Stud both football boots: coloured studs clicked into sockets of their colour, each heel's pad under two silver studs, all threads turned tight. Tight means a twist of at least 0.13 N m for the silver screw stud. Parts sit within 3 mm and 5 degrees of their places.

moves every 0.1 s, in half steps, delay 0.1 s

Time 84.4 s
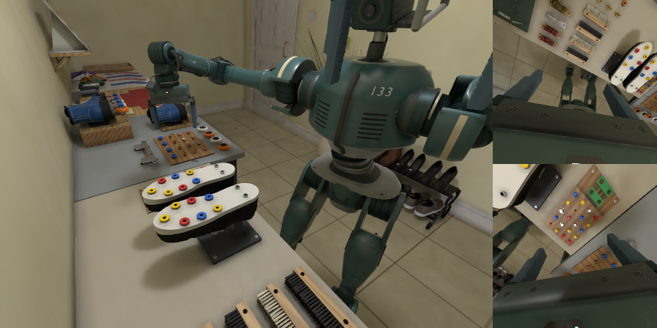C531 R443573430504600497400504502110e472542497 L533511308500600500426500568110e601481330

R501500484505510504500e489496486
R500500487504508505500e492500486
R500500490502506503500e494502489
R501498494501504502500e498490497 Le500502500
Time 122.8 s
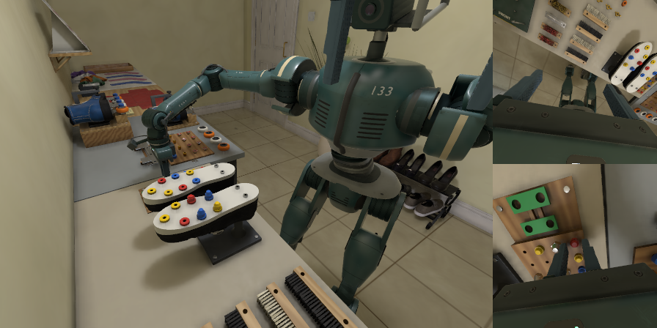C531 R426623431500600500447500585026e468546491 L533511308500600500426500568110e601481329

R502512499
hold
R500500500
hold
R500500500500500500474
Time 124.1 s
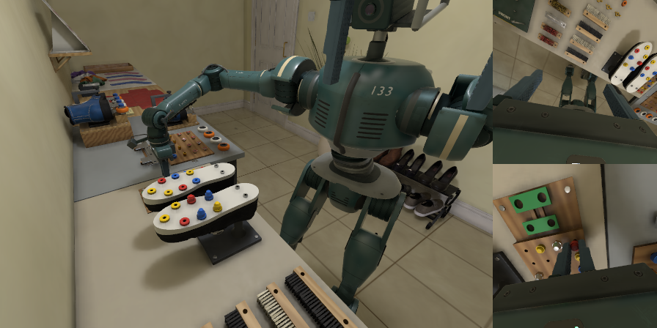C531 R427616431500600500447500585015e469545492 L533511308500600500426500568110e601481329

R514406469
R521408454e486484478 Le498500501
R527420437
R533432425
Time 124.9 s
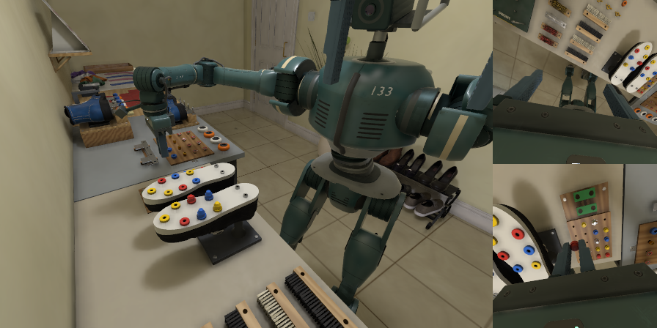C531 R439584404499600500447499585015e460538474 L533511308500600500426500568110e601481329

R542478403
R545484401
R544490402
R544494402
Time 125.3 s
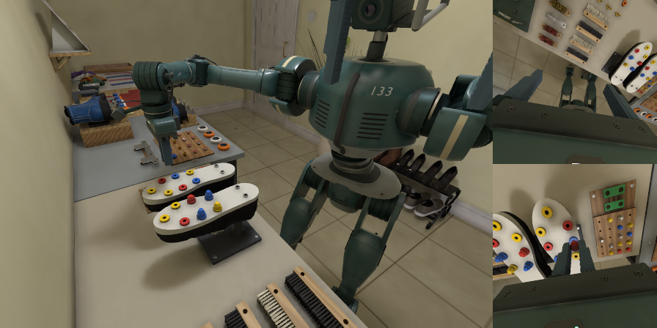C531 R449579382500600500447499585015e457534454 L533511308500600500426500568110e601481329

R544500402
R545504401
R543506405
R539510413
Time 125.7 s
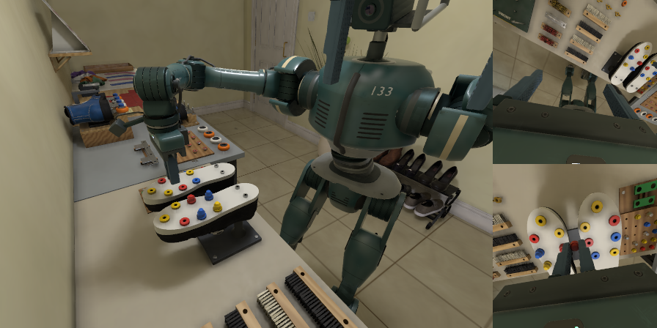C531 R459579361500600500447500585015e458533433 L533511308500600500426500568110e601481329

R531514429e518498431
R523514445e517496450
R515514466
R507510482
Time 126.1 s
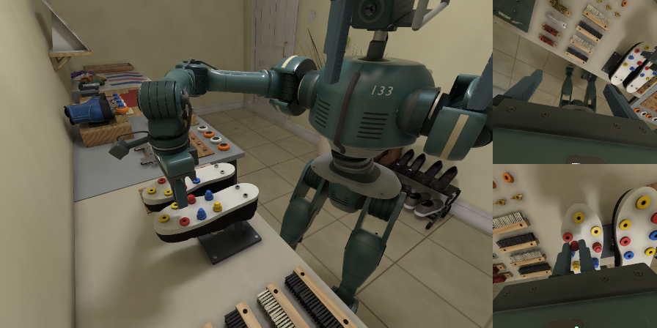C531 R465582347500600500447500585015e461533422 L533511308500600500426500568110e601481329

R501506494
hold
hold
hold
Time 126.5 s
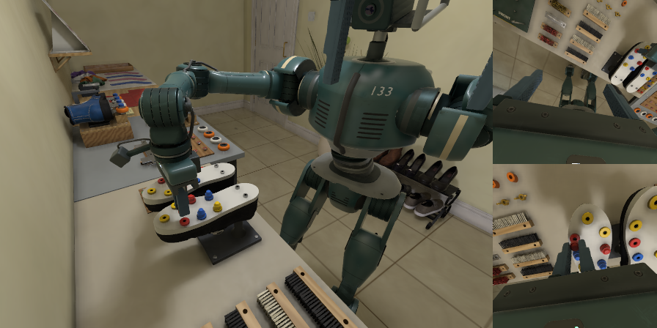C531 R466584345500600500447500585015e462534420 L533511308500600500426500568110e601481329

R500514500
R501526502502500499500
R501528502
R500522500
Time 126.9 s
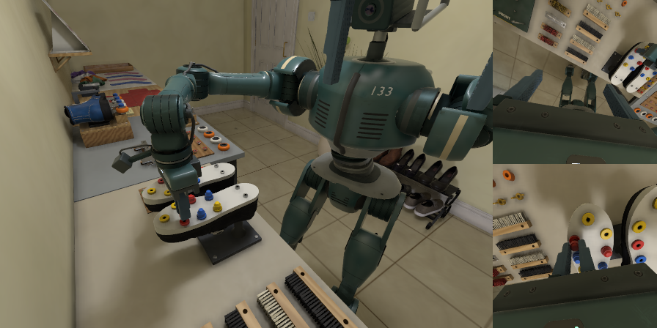C531 R466588345500600500447500585015e462536420 L533511308500600500426500568110e601481329

R500522500
R500526500
R500530500
R498534501
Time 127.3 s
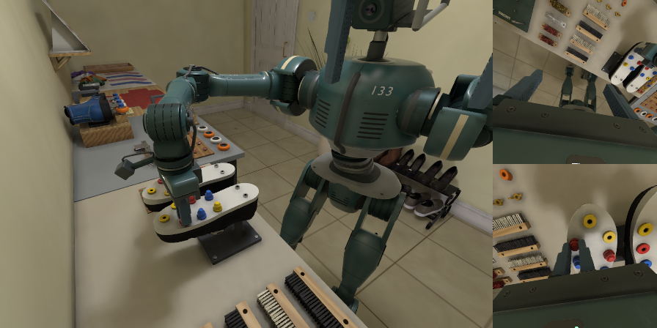C531 R466590345499600499447500585015e462537420 L533511309499600500426500568110e601481329

R498524501
R498514501
R498504501
R500498500
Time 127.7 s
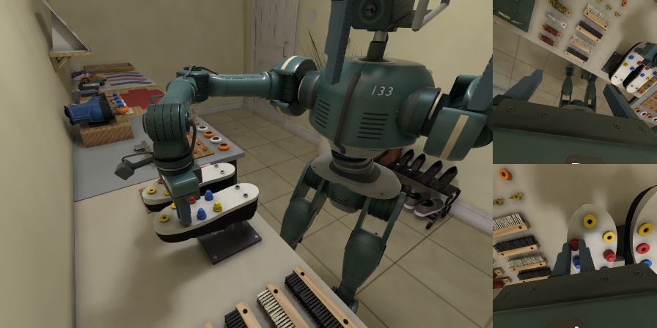C531 R466590345500600500447500585015e462537420 L533512308500600500426500568110e601481329

R500496500
hold
hold
R500496500500500500511
hold
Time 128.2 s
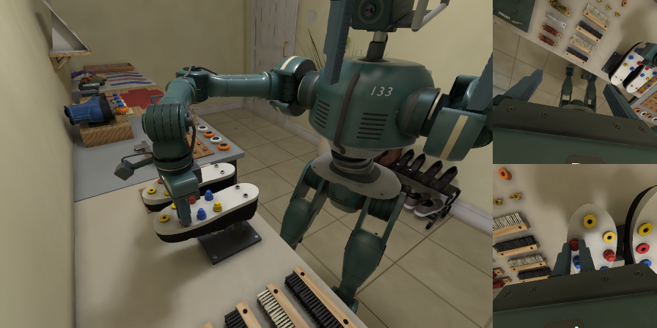C531 R466590345500600500447500585015e462537420 L533511308500600500426500568110e601481329

hold
hold
R500488503
R499462506
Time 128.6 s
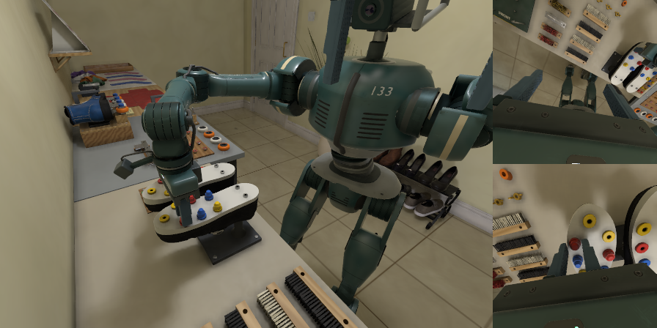C531 R466589345500600500447500585026e462536420 L533511308500600500426500568110e601481329

R489450526
R475454557
R466466584
R461474597
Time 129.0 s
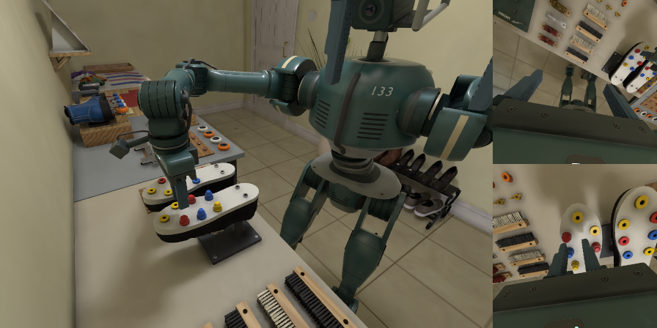C531 R463579354500600500447500585026e459532431 L533511308500600500426500568110e601481329

R459484599500500500500
R458492600
R459500599
R458508600
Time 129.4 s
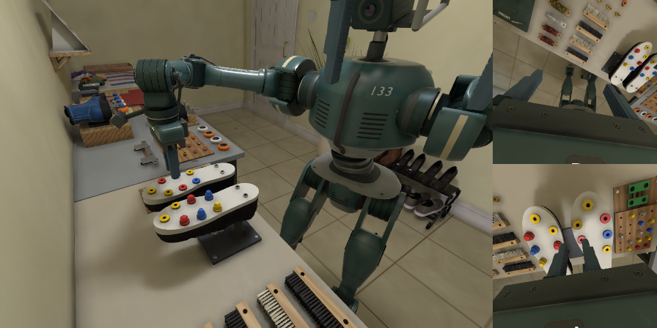C531 R455576373500600500447500585026e457533447 L533511308500600500426500568110e601481329

R458520597
R460532596
R462542592
R464556585500500500500
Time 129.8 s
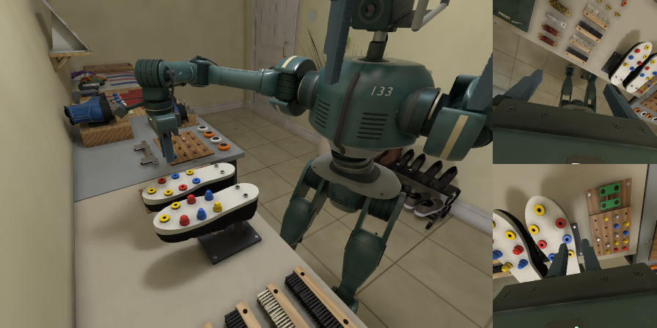C531 R445580394500600500447500585026e458537468 L533511308500600500426500568110e601481329

R470570573
R473582561
R479590546
R487592532
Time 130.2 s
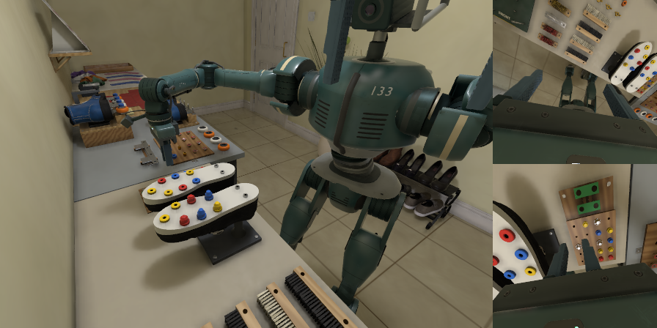C531 R438598412500600500447500585026e464543484 L533511308500600500426500568110e601481329

R491586522e502508509
R496570511
R497548502
R498530501
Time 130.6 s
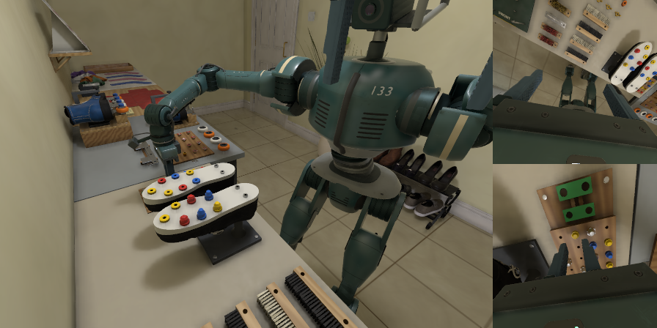C531 R436615416500600500447500585026e464545484 L533511308500600500426500568110e601481329

R500516500
hold
R500500500
hold
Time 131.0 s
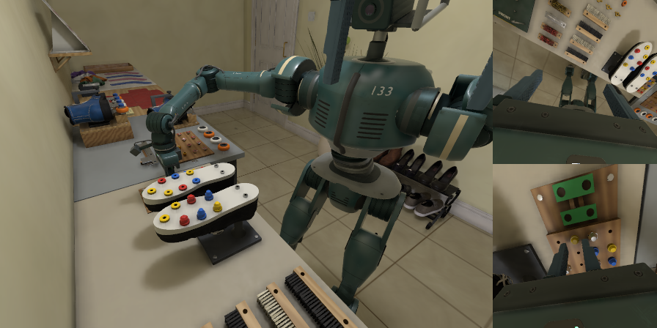C531 R436618416500600500447500585026e464546484 L533511308500600500426500568110e601481329

hold
R500516500
R498530501
R498530501
R500522500
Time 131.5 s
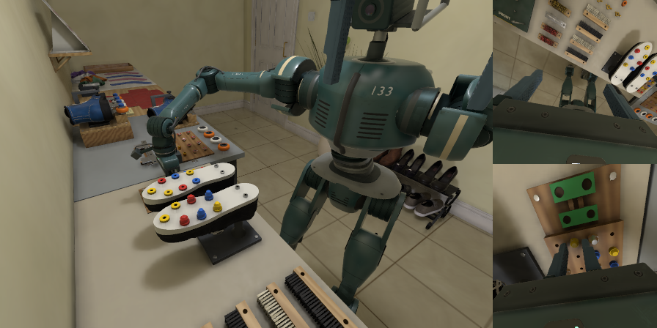C531 R436622417500600500447500585026e464546484 L533511308500600500426500568110e601481329

R502512499
hold
hold
R500500500500500500474
hold
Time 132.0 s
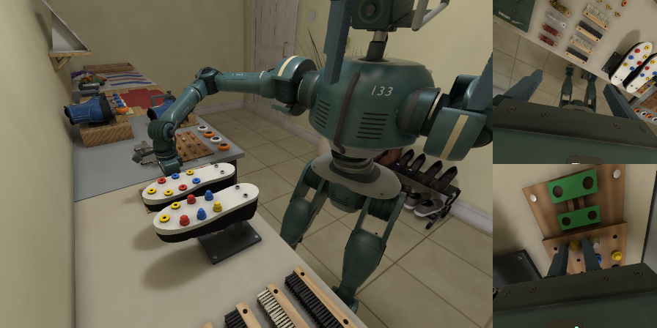C531 R436625417500600500447500585026e464547483 L533511308500600500426500568110e601481329

hold
hold
R499494498
R499474498
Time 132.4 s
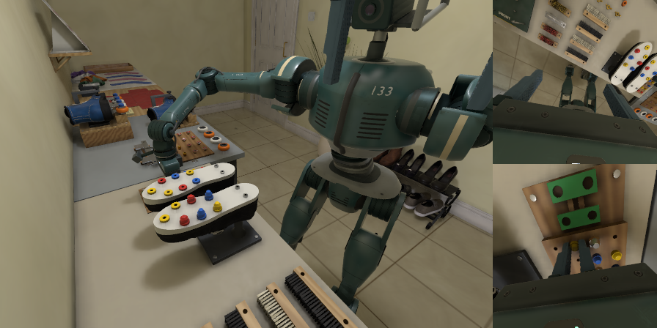C531 R436624417500600500447500585015e464547483 L533511308500600500426500568110e601481329

R500448500
R503422498
R504404492
R507400482
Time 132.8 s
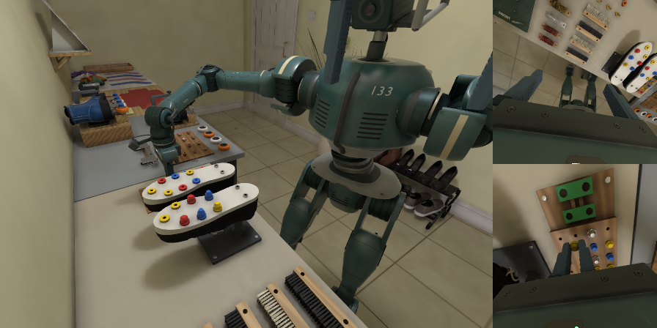C531 R436611416500600500447500585015e465545485 L533511308500600500426500568110e601481329

R509400473
R516404458e487476470
R522412446e481472454
R527426429e477476440
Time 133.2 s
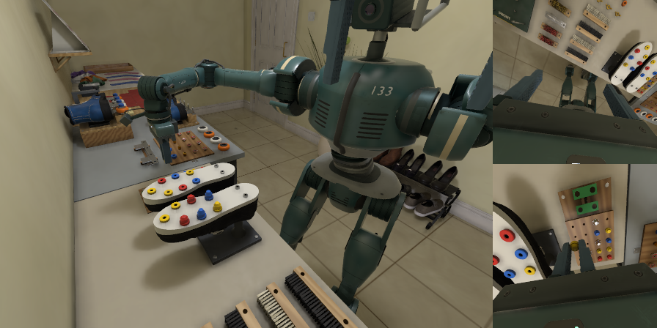C531 R439589409500600500447500585015e463541481 L533511308500600500426500568110e601481329

R531444419e476476425
R534460409e478478419
R536474402e482480410
R538492398e488482408
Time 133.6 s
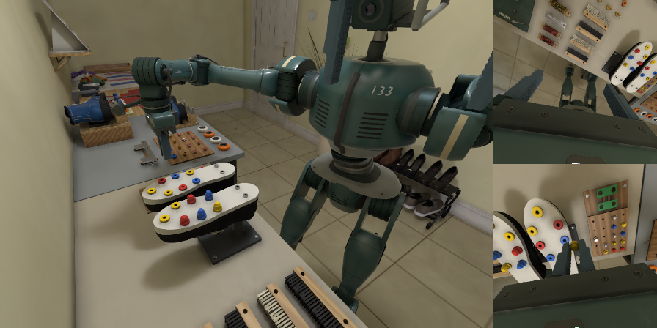C531 R446578390500600500447500585015e458536466 L533511308500600500426500568110e601481329

R537502399
R534512406
R532518413
R526522428
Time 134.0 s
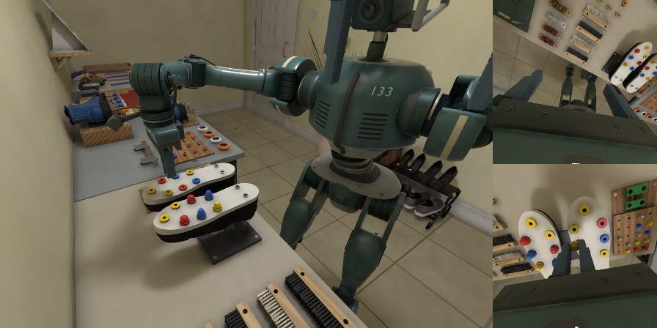C531 R455579366500600500447500585015e457533441 L533511308500600500426500568110e601481329

R519522446
R513518465
R507512482
hold
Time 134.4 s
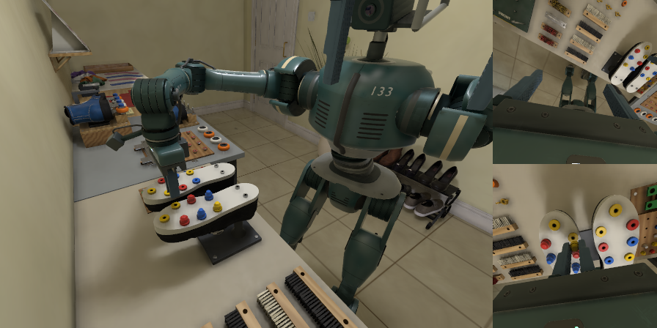C531 R458583358500600500447500585015e458534433 L533511308500600500426500568110e601481329

R502502499
R500500500
hold
R500502500
R500512500
R500524500
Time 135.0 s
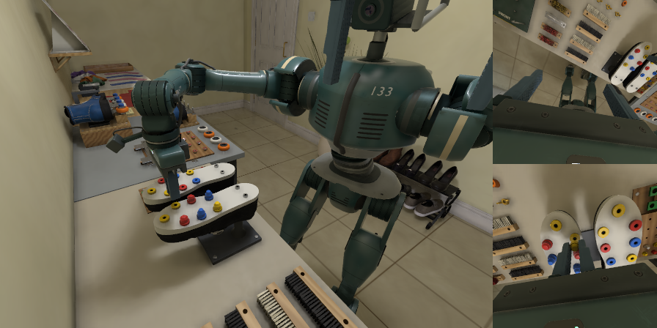C531 R458584358500600500447500585015e458535433 L533511308500600500426500568110e601481329

R498526501
R500524503
R500524500
R500528500
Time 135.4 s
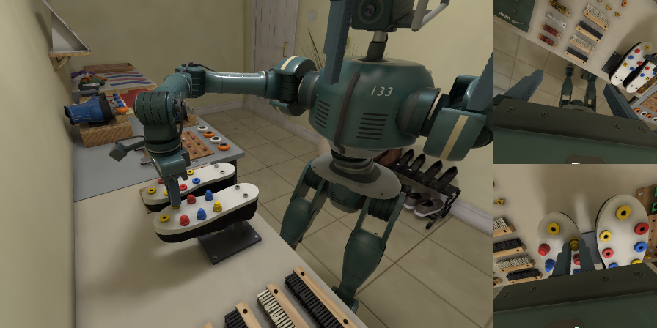C531 R458589358500600500447500585015e458537433 L533511308500600500426500568110e601481329

R500530500
R500534500
R501524502
R498512501
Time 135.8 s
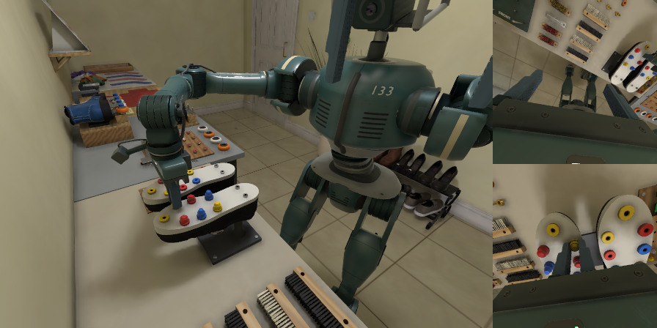C531 R458590358499600499447500585015e458538433 L533511308499600500426500568110e601481329

R498502501
R498496501
R498494501
hold
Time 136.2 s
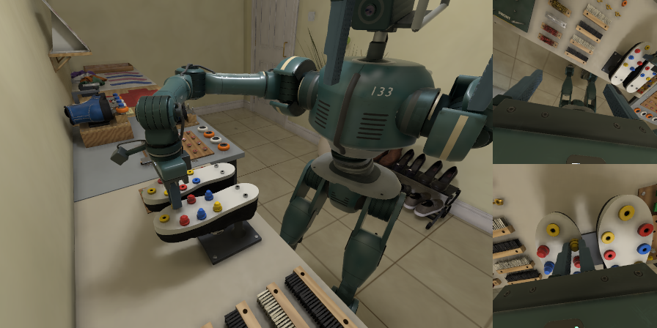C531 R458590358500600500447500585015e458538433 L533512308500600500426500568110e601481329

hold
R498494501500500500511
hold
hold
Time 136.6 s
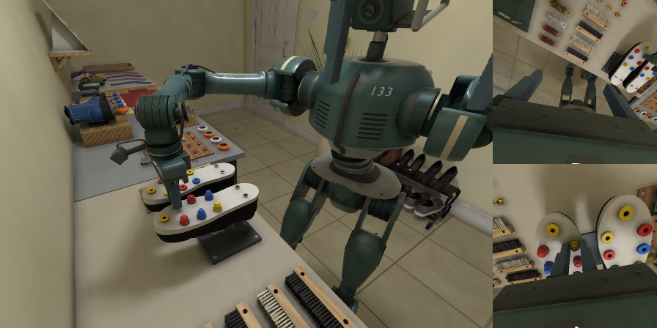C531 R458590358500600500447500585024e458538433 L533511308500600500426500568110e601481329

hold
R500486500
R501462502
R504450522
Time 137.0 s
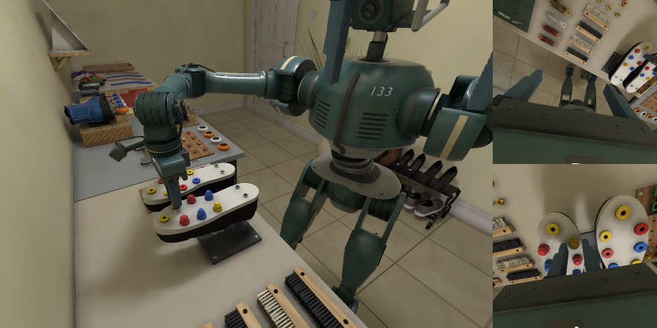C531 R458586358500600500447500585026e458536433 L533511308500600500426500568110e601481329

R507454560
R508468590
R510482603
R511492604
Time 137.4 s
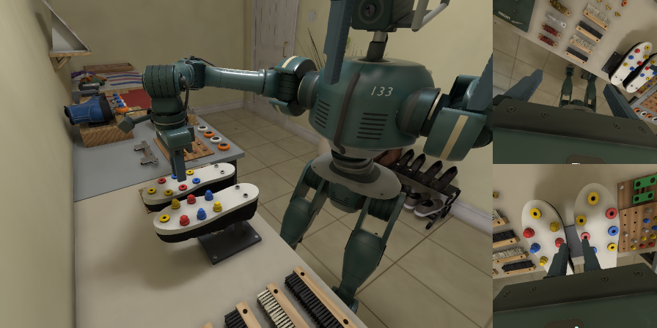C531 R460578375500600499447500585026e456534450 L533511308500600500426500568110e601481329

R513500606e510504603
R511508604
R511516604
R510524603
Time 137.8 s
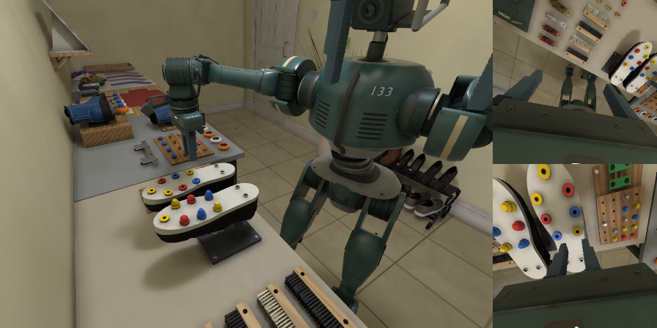C531 R462579398500600499447500585026e460537473 L533511308500600500426500568110e601481329

R509532601
R509542598
R509554591
R509564581
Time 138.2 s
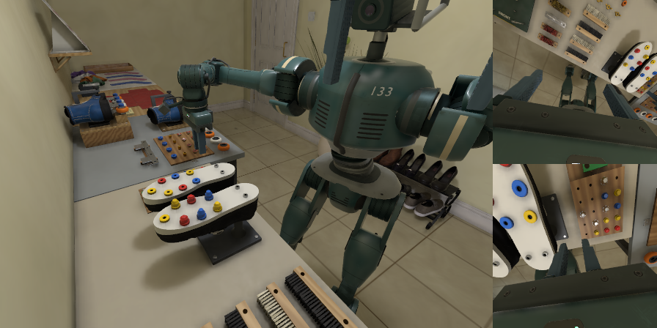C531 R464587417500600499447500585026e467541490 L533511308500600500426500568110e601481329

R507574572
R506582558
R504586542
R501580527
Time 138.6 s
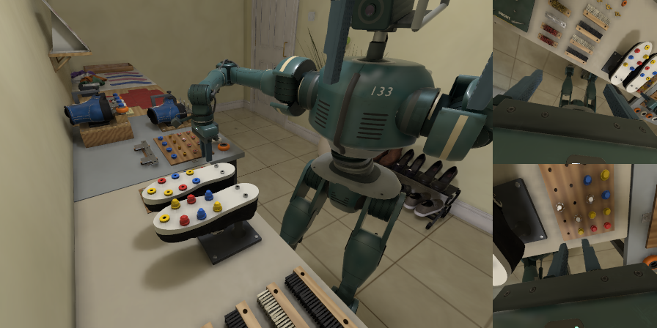C531 R465606433500600500447500585026e481544506 L533511308500600500426500568110e601481329

R499566516
R500548507
R501530502
R500514500
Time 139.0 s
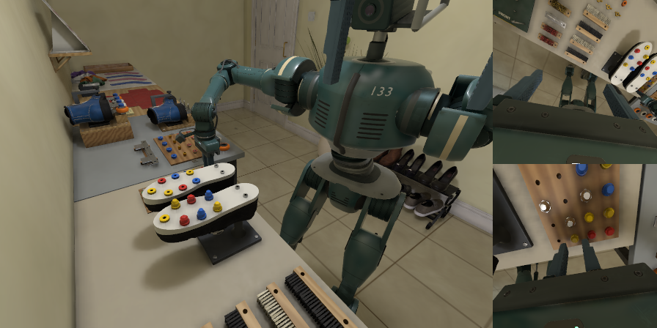C531 R465618435500600500447500584026e481544506 L533511308500600500426500568110e601481329

hold
R500500500
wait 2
R500516500
R500530500
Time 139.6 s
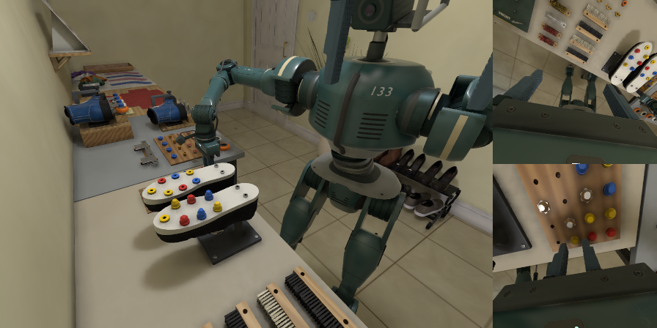C531 R465618435500600500447500585026e481544506 L533511308500600500426500568110e601481329

R500530500
R500520500
R500512500
hold
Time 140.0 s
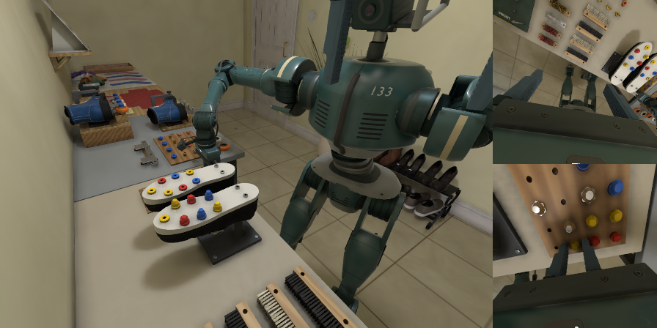C531 R465624435500600500446500584026e479544505 L533511308500600500426500568110e601481329

hold
hold
R500500500500500500474
hold
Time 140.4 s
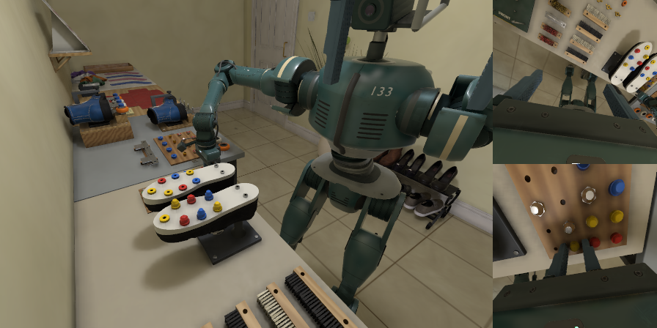C531 R465625435500600500446500584020e479544505 L533511308500600500426500568110e601481329

hold
hold
R500486500
R500460500
